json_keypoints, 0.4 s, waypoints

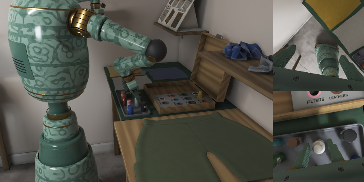R 311 -283 44, 31 -18 -94, -49 -87 0, 43. L 492 269 339, 0 0 -100, 0 -100 0, 110. Base. Camera -628 -1202 630, 66 65 -38, 70 -71 -1
{"right": {"points": [274.4, -261.5, 156.5, 326.7, -255.4, 44.2, 295.6, -310.0, 44.3]}, "left": {"points": [492.1, 269.5, 459.5, 492.2, 204.4, 339.5, 492.0, 334.4, 339.5]}, "base": [0.0, 0.0, 0.000]}

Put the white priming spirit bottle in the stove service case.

{"right": {"points": [273.5, -262.5, 157.5, 324.6, -257.8, 45.4, 296.5, -307.2, 45.0]}, "left": {"points": [492.2, 269.6, 459.4, 492.2, 204.5, 339.5, 492.1, 334.5, 339.4]}, "base": [0.3, 0.1, 0.001]}
